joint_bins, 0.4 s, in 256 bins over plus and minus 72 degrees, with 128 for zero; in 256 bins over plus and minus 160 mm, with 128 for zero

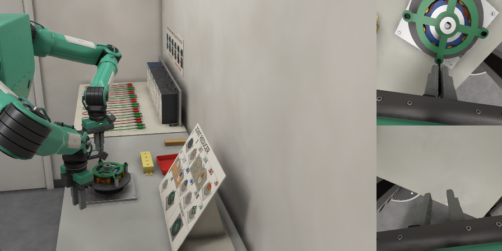R joints 81 54 -124 131 56 -64 42, 348 -238 121, -1 0 -100, 70 -72 -1, 26. L joints 67 38 -101 128 -120 82 35, 366 117 150, -1 0 -100, -85 -53 1, 5. Torso joints 812. Base. Camera 609 -1414 843, 6 93 -37, 100 -6 1

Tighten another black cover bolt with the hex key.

128 128 128 128 128 128 128 60 140 125 114 128 131 119 44 1 128 128 128 128
